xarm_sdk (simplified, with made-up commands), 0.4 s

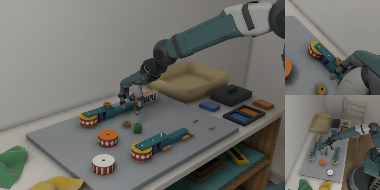R 585 228 918, -2 3 -100, 94 33 -1, 27, tips 15 17 125, 16 75 125, 6 44 75. Camera -310 691 1400, 80 -45 -40, -47 -88 4
arm.set_servo_cartesian([585.3, 228.4, 918.2, -179.6, -1.7, 109.5])
arm.set_gripper_position(243)
arm.move_thumb(15.4, 16.9, 124.5)
arm.move_index(15.6, 75.1, 125.5)
arm.move_middle(6.3, 43.6, 74.7)

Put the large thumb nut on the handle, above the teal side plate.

arm.set_servo_cartesian([611.3, 227.1, 887.7, -180.0, 0.0, 111.1])
arm.set_gripper_position(216)
arm.move_thumb(15.4, 19.1, 124.6)
arm.move_index(15.6, 74.5, 125.5)
arm.move_middle(6.4, 43.6, 74.1)
